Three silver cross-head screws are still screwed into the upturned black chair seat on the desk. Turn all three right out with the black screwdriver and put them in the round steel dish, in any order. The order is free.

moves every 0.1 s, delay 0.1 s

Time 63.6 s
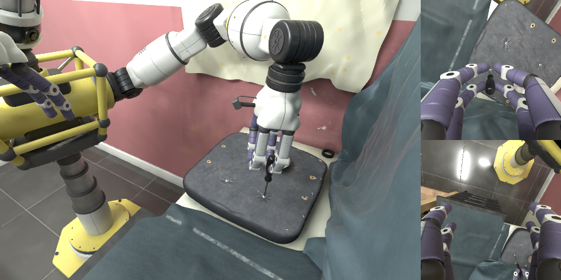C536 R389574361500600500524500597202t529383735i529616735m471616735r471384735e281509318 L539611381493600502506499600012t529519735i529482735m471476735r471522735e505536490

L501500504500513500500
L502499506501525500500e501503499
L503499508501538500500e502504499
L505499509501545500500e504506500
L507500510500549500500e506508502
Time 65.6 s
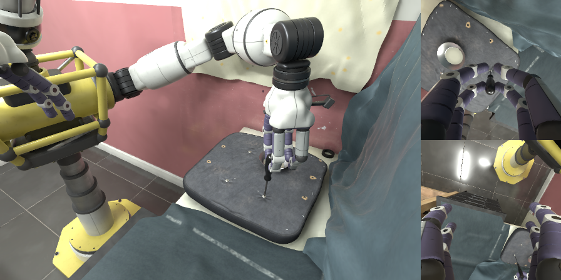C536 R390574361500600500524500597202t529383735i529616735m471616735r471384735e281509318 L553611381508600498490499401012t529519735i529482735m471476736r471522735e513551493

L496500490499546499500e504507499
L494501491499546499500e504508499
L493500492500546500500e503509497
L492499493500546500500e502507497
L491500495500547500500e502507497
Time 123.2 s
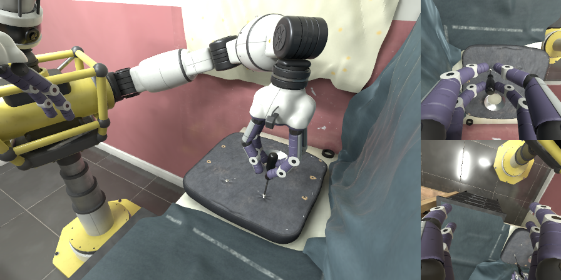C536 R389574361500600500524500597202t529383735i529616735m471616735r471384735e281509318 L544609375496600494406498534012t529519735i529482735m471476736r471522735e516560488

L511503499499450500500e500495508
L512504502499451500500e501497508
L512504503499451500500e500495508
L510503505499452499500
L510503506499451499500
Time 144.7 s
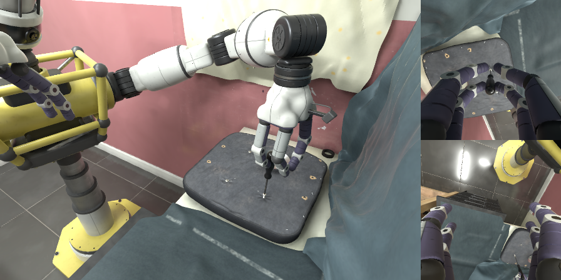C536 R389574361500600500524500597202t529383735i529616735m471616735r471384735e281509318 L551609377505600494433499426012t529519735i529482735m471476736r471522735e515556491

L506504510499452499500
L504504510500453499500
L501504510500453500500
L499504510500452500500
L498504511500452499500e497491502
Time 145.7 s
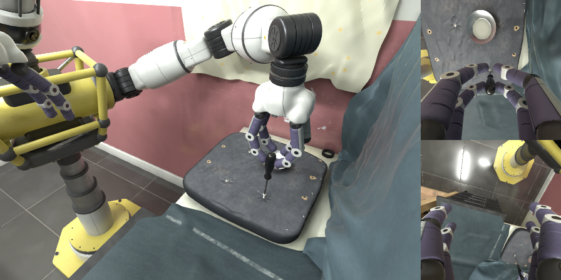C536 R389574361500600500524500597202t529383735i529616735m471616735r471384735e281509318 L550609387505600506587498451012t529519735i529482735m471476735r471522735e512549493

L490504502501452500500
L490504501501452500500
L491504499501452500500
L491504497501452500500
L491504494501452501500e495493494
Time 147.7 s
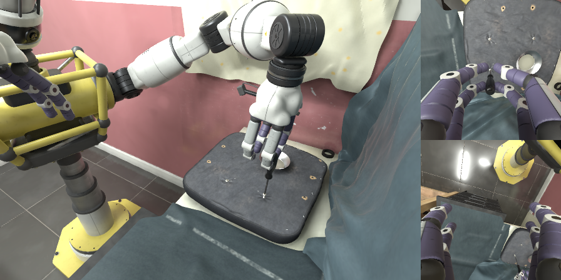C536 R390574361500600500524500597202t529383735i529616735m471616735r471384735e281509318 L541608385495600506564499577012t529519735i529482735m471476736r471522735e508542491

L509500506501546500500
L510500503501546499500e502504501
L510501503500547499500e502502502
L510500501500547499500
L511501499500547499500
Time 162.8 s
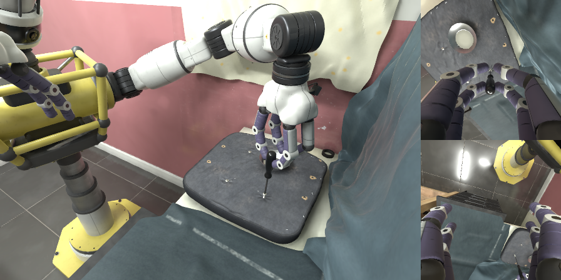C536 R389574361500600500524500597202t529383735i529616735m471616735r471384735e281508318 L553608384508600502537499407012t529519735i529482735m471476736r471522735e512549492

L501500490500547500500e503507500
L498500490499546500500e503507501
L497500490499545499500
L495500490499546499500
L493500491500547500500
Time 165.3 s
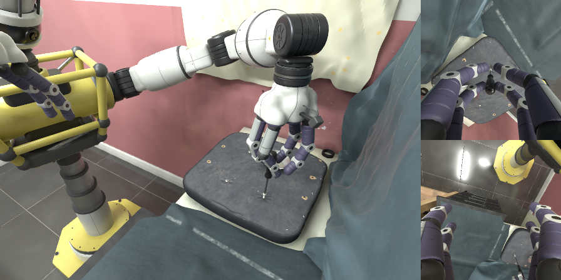C536 R389574361500600500524500597202t529383735i529616735m471616735r471384735e281509318 L550608375502600493412499452012t529519735i529482735m471476735r471522735e515556490

L508504508499452499500
L506504509499451499500e499493507
L506504510499451499500e498491506
L503504510500452500500e497492504
L501504510500453500500e497493503
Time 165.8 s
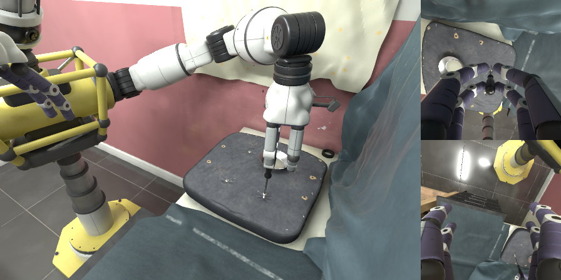C536 R389574361500600500524500597202t529383735i529616735m471616735r471384735e281509318 L553608380508600497475499403012t529519735i529482735m471476735r471522735e514553492

L500504510500453499500e497493503
L497504510500452499500e498494502
L496504510501451499500e497493501
L494504509501452500500e497494499
L493504507501452500500e496494499
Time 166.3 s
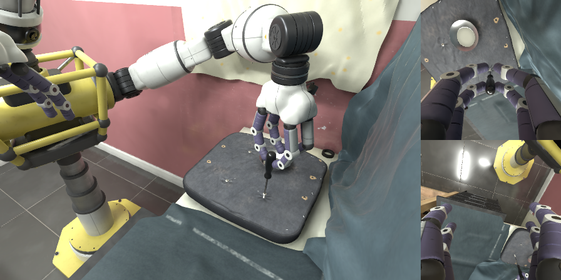C536 R389574361500600500524500597202t529383735i529616735m471616735r471384735e281508318 L551608386507600504566498425012t529519735i529482735m471476735r471522735e512548493

L492504505501451500500e495493498
L491504504501452500500
L490504502501453500500
L490504500501453500500
L490504498501452500500
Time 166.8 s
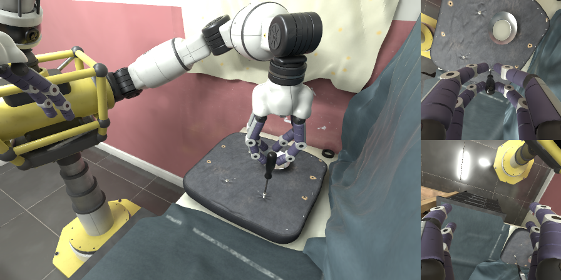C536 R389574361500600500524500597202t529383735i529616735m471616735r471384735e281509318 L546608388501600507600499505012t529519735i529482735m471476735r471522735e510545493

L491504496501452500500e495492494
L492504494501452501500e494492494
L493504493501451501500
L494504492501451501500
L495504491501452501500
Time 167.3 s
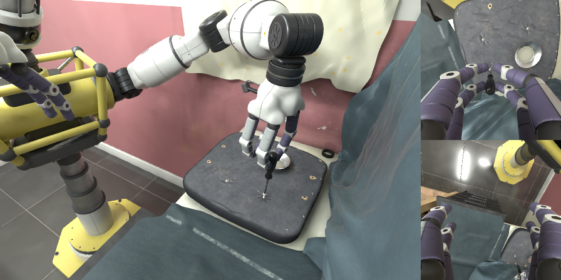C536 R389574361500600500524500597202t529383735i529616735m471616735r471384735e281509318 L541608385495600506565499576012t529519735i529482735m471476735r471522735e508541491

L497504492501459501500
L499504494500470501500
L501504497500484501500
hold
hold
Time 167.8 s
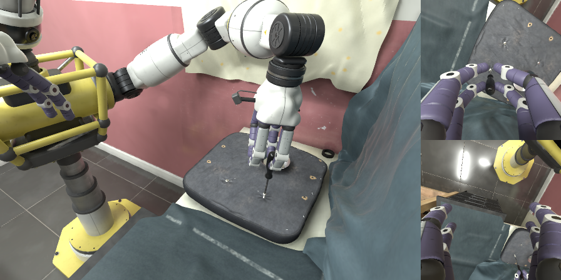C536 R389574361500600500524500597202t529383735i529616735m471616735r471384735e281509318 L539608382493600502508499600012t529519735i529482735m471476735r471522735e506539490

L500504500
L500503501500502501500
L501501503501512500500
L502499506501524500500e500501499
L503499508500537501500e502503500
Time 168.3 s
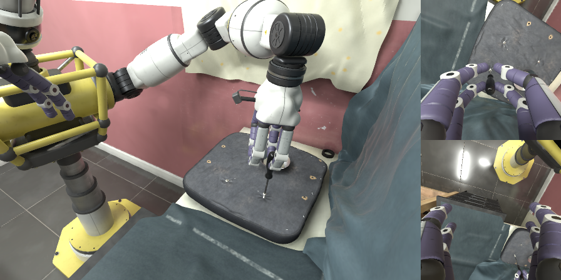C536 R390574361500600500524500597202t529383735i529616735m471616735r471384735e281509318 L540608382493600503520498598012t529519735i529482735m471476736r471522735e507539490

L505499510500546501500
L507500509501548500500
L508500507501546499500
L508499506501546499500
L510500504500546499500
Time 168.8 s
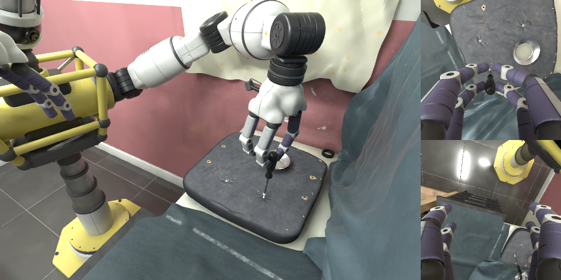C536 R390574361500600500524500597202t529383735i529616735m471616735r471384735e281509318 L543608387496600507583499556012t529519735i529482735m471476736r471522735e509543491

L511501502500547500500e503504501
L510501500501546499500
L509499499500546499500
L510500497500547499500
L510501495500546499500
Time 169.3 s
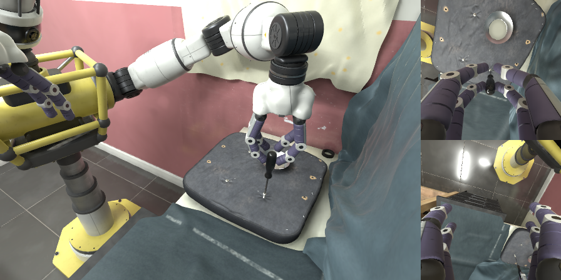C536 R389574361500600500524500597202t529383735i529616735m471616735r471384735e281508318 L548607388503600507595499469012t529519735i529482735m471476736r471522735e511546492

L508500493500546499500e502504501
L506499492500546499500e501502501
L506500491500546499500
L504501490499546499500
L502501490499547500500
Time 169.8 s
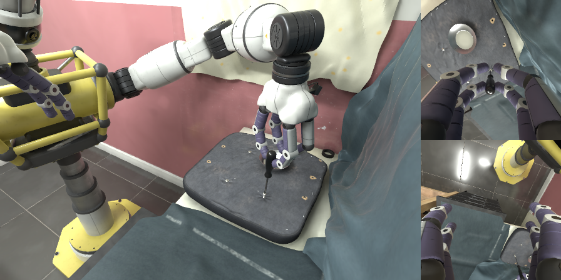C536 R389574361500600500524500597202t529383735i529616735m471616735r471384735e281509318 L553608383508600502528499404012t529519735i529482735m471476736r471522735e513551492

L500499490499546500500
L498500489500546500500e501505501
L497500490500546499500
L495499491499547499500
L493500492499547500500
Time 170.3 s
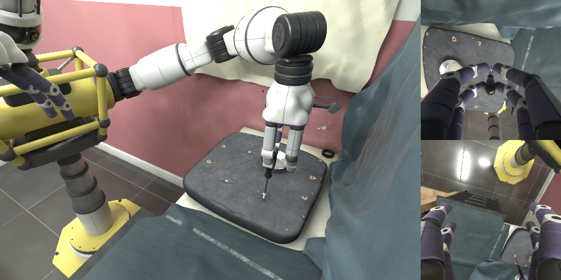C536 R389574361500600500524500597202t529383735i529616735m471616735r471384735e281509318 L552608378507600495450499413012t529519735i529482735m471476736r471522735e514554491

L492501493500547500500
L491500494500546500500
L489500496500547500500e501504497
L489500499500548500500e501504497
L489499501500549500500e501504497
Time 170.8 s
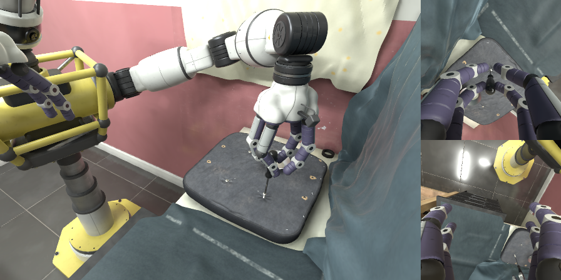C536 R390574361500600500524500597202t529383735i529616735m471616735r471384735e281509318 L547608374500600492400499495012t529519735i529482735m471476736r471522735e516558490

L490500503500548500500
L490501504501548501500
L492502505501542501500
L494502504501534500500
L498503503501514500500
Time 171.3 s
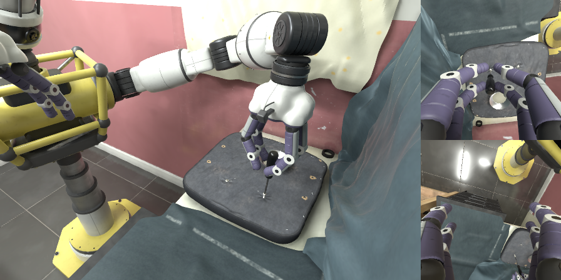C536 R390574361500600500524500597202t529383735i529616735m471616735r471384735e281509318 L542608376493600495432499573012t529519735i529482735m471476736r471522735e517562488

L501504498501490500500
L506504495500469500500e499495503
L508504495500457501500
L510504496500451501500
L512504497499449500500
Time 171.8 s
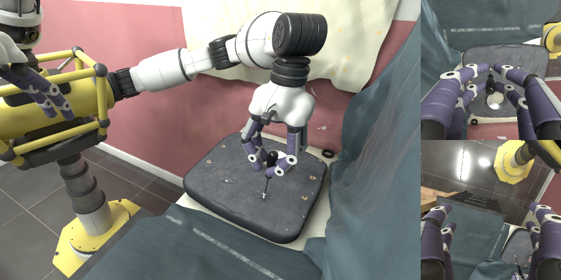C536 R389574361500600500524500597202t529383735i529616735m471616735r471384735e281509318 L543608375495600494409498542012t529519735i529482735m471476735r471522735e516560488

L512504498499449500500
L512504502499450500500e500495508
L512504503499451500500e499492508
L510504505499451500500e499493508
L509504507499451500500e499493508
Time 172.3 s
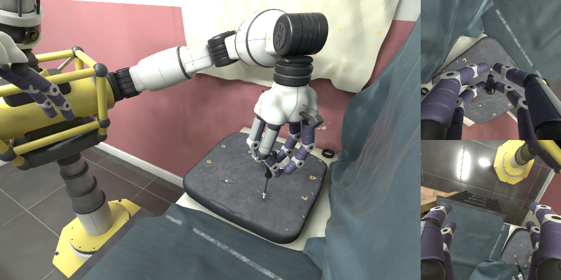C536 R389574361500600500524500597202t529383735i529616735m471616735r471384735e281509318 L549608375502600493408499461012t529519735i529482735m471476736r471522735e515557490

L508504508499452499500
L507504508499453499500
L506504510499452499500
L503504510500453499500
L501504511500451500500e497492503
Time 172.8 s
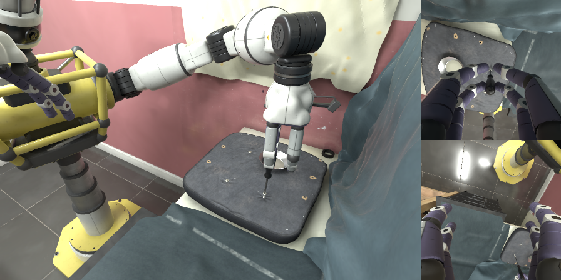C536 R389574361500600500524500597202t529383735i529616735m471616735r471384735e281509318 L553608379507600496474499404012t529519735i529482735m471476735r471522735e514553492

L499504510500451500500e496491504
L498504511500452499500
L496504510501452499500
L494504508501453500500
L493504507501453500500
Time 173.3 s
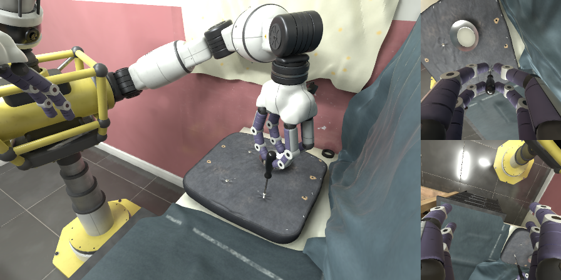C536 R389574361500600500524500597202t529383735i529616735m471616735r471384735e281509318 L552608385507600503560498420012t529519735i529482735m471476735r471522735e512549493

L492504506501452500500e496493498
L490504504501451500500e495491498
L490504502501452500500e495492497
L491504500501453500500
L491504498501452500500
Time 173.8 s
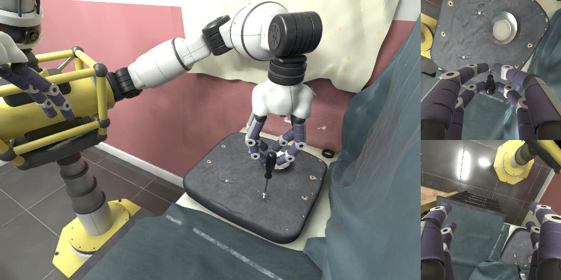C536 R389574361500600500524500597202t529383735i529616735m471616735r471384735e281509318 L546608388501600507600498505012t529519735i529482735m471476735r471522735e510545493

L491504496501451500500
L491504495501451501500
L492504493501451501500e495493495
L494504492501452501500e494491495
L495504491501452501500
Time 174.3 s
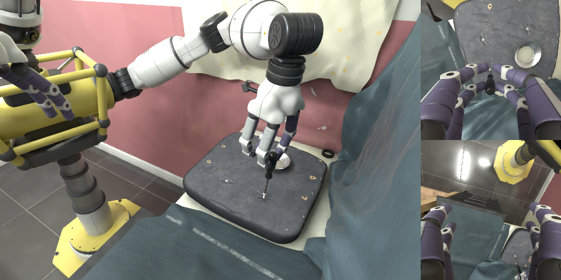C536 R389574361500600500524500597202t529383735i529616735m471616735r471384735e281509318 L541608386495600506565499576012t529519735i529482735m471476735r471522735e508542491

L498504491500459501500
L499504494500469501500
L500504497500484501500
hold
L501504500500499501500
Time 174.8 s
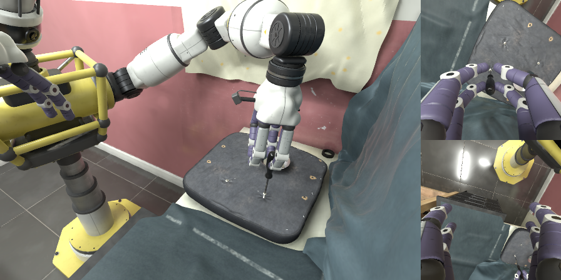C536 R389574361500600500524500597202t529383735i529616735m471616735r471384735e281509318 L539608382493600502507499600012t529519735i529482735m471476736r471522735e506539490

hold
L501503501501502501500
L501501504501512501500
L502499506500525501500
L504499509500537500500
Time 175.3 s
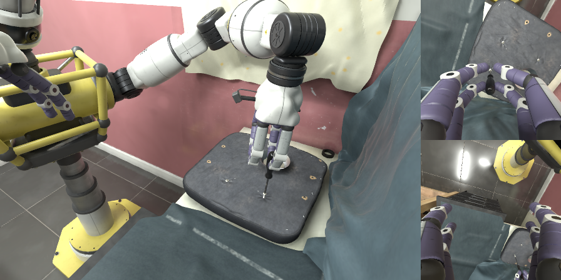C536 R389574361500600500524500597202t529383735i529616735m471616735r471384735e281509318 L539608382493600503521498598012t529519735i529482735m471476736r471522735e506539490

L505499510500545500500
L506500508501547500500e503506500
L508500507501547500500e501503499
L508499505501547500500
L510500504501546499500
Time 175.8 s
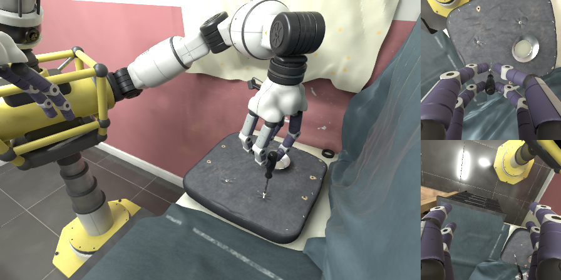C536 R389574361500600500524500597202t529383735i529616735m471616735r471384735e281509318 L544607387497600508592499540012t529519735i529482735m471476736r471522735e509543491

L511501503500546499500
L510500501500546499500
L510499499500546499500e503504502
L509500496500547499500e502503501
L509500494500546499500e502504500
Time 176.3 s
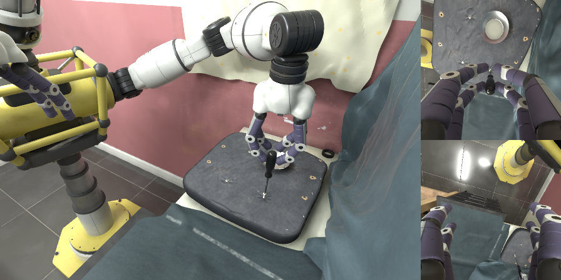C536 R389574361500600500524500597202t529383735i529616735m471616735r471384735e281509318 L549607388504600507592499461012t529519735i529482735m471476736r471522735e511547492

L509501494500546499500e503505501
L507500492500546499500
L505499491500546499500
L504500490500546499500
L502501490499546500500
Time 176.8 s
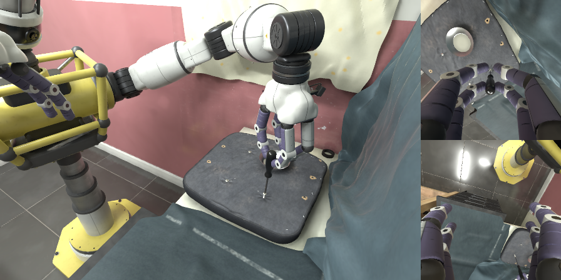C536 R389574361500600500524500597202t529383735i529616735m471616735r471384735e281509318 L553607383508600502527499404012t529519735i529482735m471476736r471522735e513550492

L500500490499546500500
L498500490499547500500e503505501
L497500490500547500500e501504499
L495500491500546499500e502506498
L493501491499547500500e503508498
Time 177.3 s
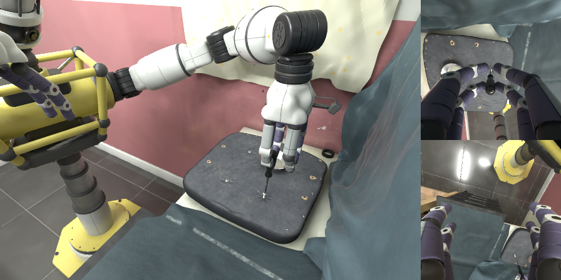C536 R389574361500600500524500597202t529383735i529616735m471616735r471384735e281509318 L552607377506600494435499424012t529519735i529482735m471476736r471522735e514555491

L492500493499547500500
L491499495500546500500
L489500497500546500500
L489501498500547500500
L489500501500548500500e501504496
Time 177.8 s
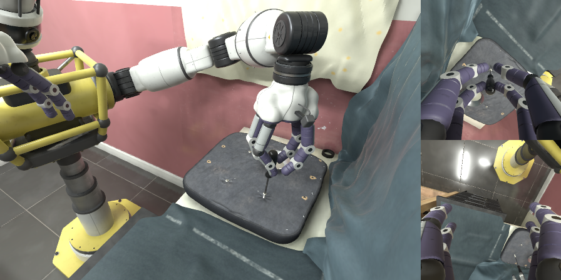C536 R390574361500600500524500597202t529383735i529616735m471616735r471384735e281509318 L546607374499600492400499504012t529519735i529482735m471476736r471522735e516559489

L489500503500549500500e501503496
L490500504501549500500e500504495
L493501505501542500500e500504494
L494502505501534501500e500504496
L497503502501514501500
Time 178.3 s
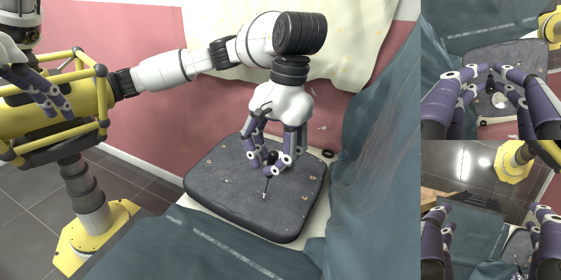C536 R389574361500600500524500597202t529383735i529616735m471616735r471384735e281509318 L542608376494600495432499573012t529519735i529482735m471476736r471522735e516561488

L502503498501489500500
L506504495501469500500
L509504495500457500500
L511504495499450500500
L511503497499449500500e500495507
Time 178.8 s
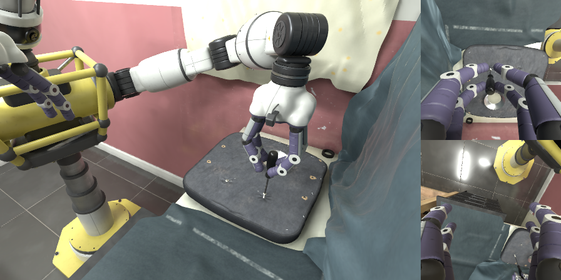C536 R389574361500600500524500597202t529383735i529616735m471616735r471384735e281509318 L544608375496600494409499541012t529519735i529482735m471476736r471522735e516561488

L512503499499450501500e499493507
L512504501499451500500e499493508
L512504503499451500500
L510503505499452499500
L509503507499451499500
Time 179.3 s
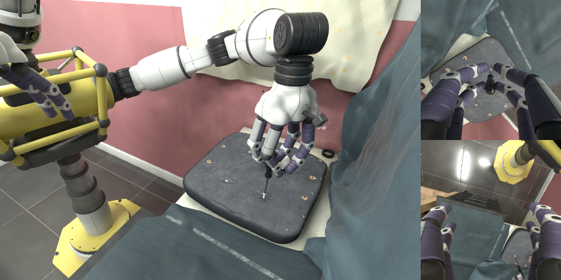C536 R389574361500600500524500597202t529383735i529616735m471616735r471384735e281509318 L550608376503600493417499444012t529519735i529482735m471476736r471522735e515556490

L508504508499453499500
L507504509499453500500e499493507
L506504510499453500500
L503504511500452499500
L501504511500452499500
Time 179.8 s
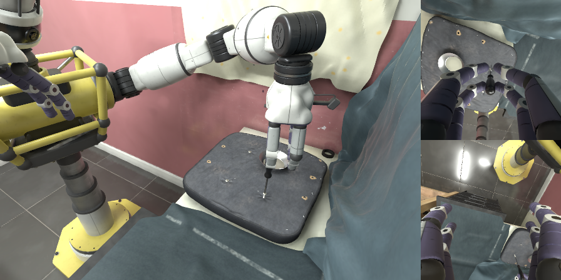C536 R389574361500600500524500597202t529383735i529616735m471616735r471384735e281509318 L553608381508600498492498400012t529519735i529482735m471476736r471522735e514552492

L499504510500452499500
L497504510500452500500e496491501
L496504509501452500500
L495504508501453499500
L493504507501452499500
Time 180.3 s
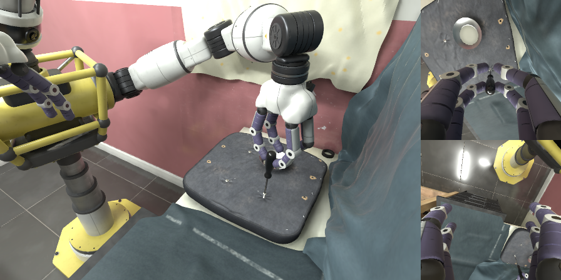C536 R389574361500600500524500597202t529383735i529616735m471616735r471384735e281509318 L551608386507600504566498425012t529519735i529482735m471476735r471522735e512549493

L491504506501452500500
L490504504501451500500e495492499
L491504502501451500500
L490503500501451500500
L490504498501452500500
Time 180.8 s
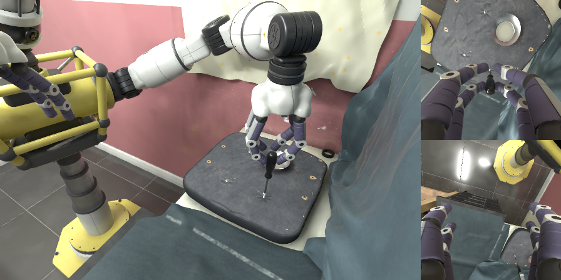C536 R389574361500600500524500597202t529383735i529616735m471616735r471384735e281509318 L546608388501600507600498506012t529519735i529482735m471476735r471522735e511546493

L491504496501453500500
L492503495501453501500e495493495
L493504494501451501500e494492496
L494504492501451501500e495493496
L495504491500453501500
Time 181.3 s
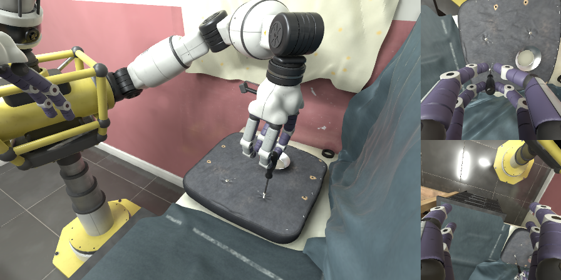C536 R389574361500600500524500597202t529383735i529616735m471616735r471384735e281509318 L541608385495600506558498582012t529519735i529482735m471476735r471522735e508542491

L497504491500459501500
L499504494501470501500
L500504496500484501500
hold
hold
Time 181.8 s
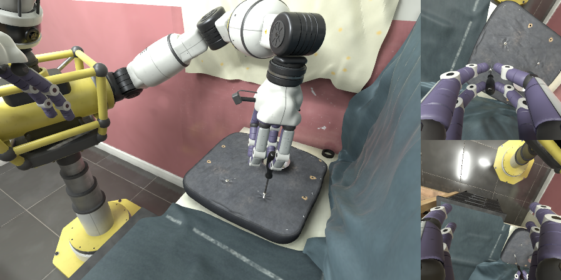C536 R389574361500600500524500597202t529383735i529616735m471616735r471384735e281509318 L539608381493600502507499600012t529519735i529482735m471476736r471522735e506539490

hold
L501501503501511501500
L502499506501524500500
L504499508500536500500
L505499510500545500500
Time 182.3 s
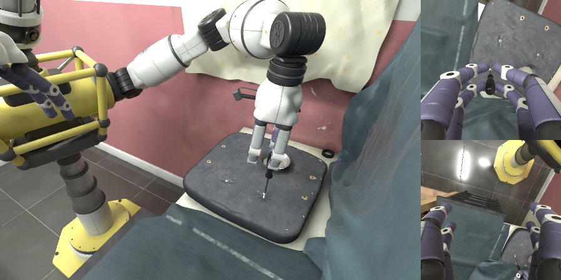C536 R389574361500600500524500597202t529383735i529616735m471616735r471384735e281509318 L540607384494600504539499592012t529519735i529482735m471476736r471522735e508541491

L507500509501549500500e502505500
L507500508501548500500
L508500506501547500500
L510500504501546499500
L510500502501546499500
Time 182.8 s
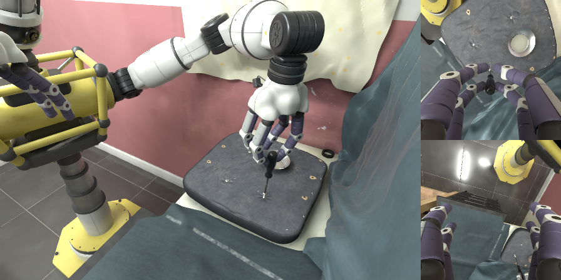C536 R389574361500600500524500597202t529383735i529616735m471616735r471384735e281509318 L544607388498600508594499533012t529519735i529482735m471476736r471522735e509544491

L510500500500546499500e503504502
L511500499500547499500e502503502
L510500497500546499500e503504502
L509500495500546499500e504506501
L508500494500546499500e504506500
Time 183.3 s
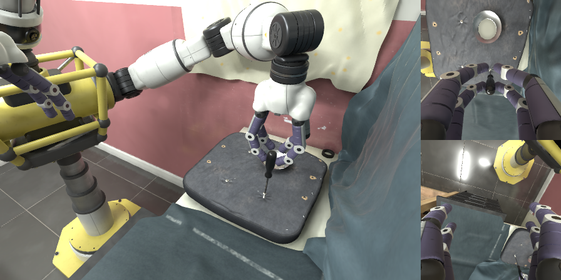C536 R390574361500600500524500597202t529383735i529616735m471616735r471384735e281509318 L550607387505600506585499447012t529519735i529482735m471476736r471522735e511547492

L507500492500547499500e503506501
L506501491500547499500e503506502
L504500491499546500500e504507502
L503500490499546500500e504507501
L501500489499547499500e504507499
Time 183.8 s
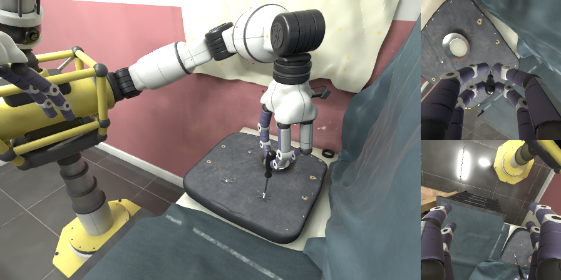C536 R390574361500600500524500597202t529383735i529616735m471616735r471384735e281509318 L553607382508600499503499400012t529519735i529482735m471476736r471522735e513552492

L498500489500547499500e503508499
L496500490500547500500e502507499
L495500491499546500500e503506500
L493500492499545500500
L492500494500546500500
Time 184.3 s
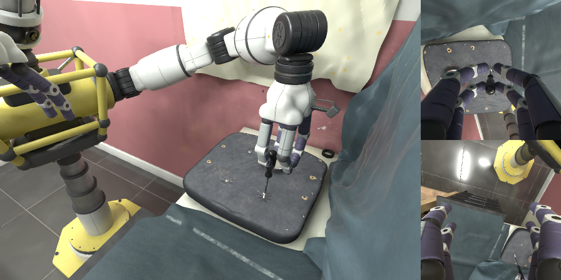C536 R389574361500600500524500597202t529383735i529616735m471616735r471384735e281509318 L551607376505600493430499428012t529519735i529482735m471476736r471522735e514555491

L491500495500547500500
L490500496500547500500
L489500499500547500500e501505497
L489500500500548500500e500502497
L489500502500549501500
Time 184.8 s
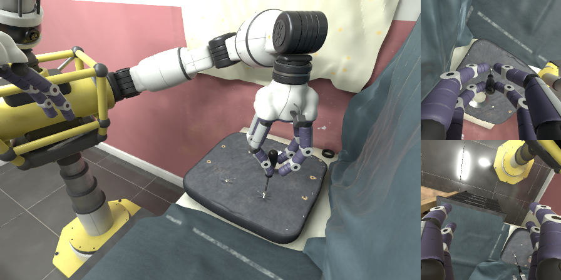C536 R389574361500600500524500597202t529383735i529616735m471616735r471384735e281509318 L545607375498600492402499520012t529519735i529482735m471476736r471522735e516559489

L490500504501549501500
L492501505501543500500
L493502505500536500500
L497503503
L502504499501492500500
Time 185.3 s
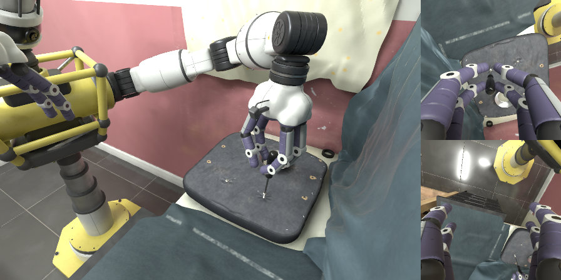C536 R389574361500600500524500597202t529383735i529616735m471616735r471384735e281509318 L541607377493600495438500579012t529519735i529482735m471476736r471522735e517562488

L505504495501471501500e498495501
L508504494500458501500
L511504495500451500500
L512504497500449500500
L512504498499449500500
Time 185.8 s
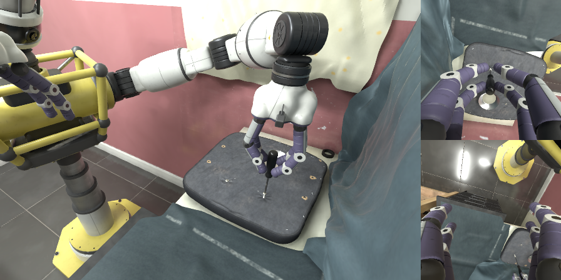C536 R389574361500600500524500597202t529383735i529616735m471616735r471384735e281509318 L545608375497600493403499526012t529519735i529482735m471476736r471522735e516560488

L512504501499450500500
L511504503499450500500e499493509
L510504504499452500500
L509504506499452499500
L509504508499452499500
